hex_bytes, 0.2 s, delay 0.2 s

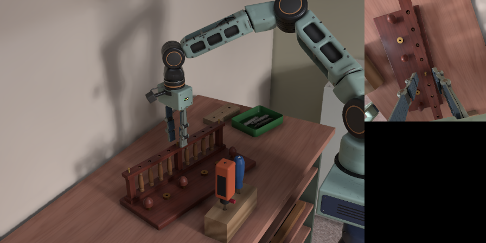R -47 783 1320, 0 100 1, -70 -1 71, 41. Base. Camera 938, -2 48 88, 100 4 0

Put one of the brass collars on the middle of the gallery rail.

6F268B8F5800800800BB7800800800
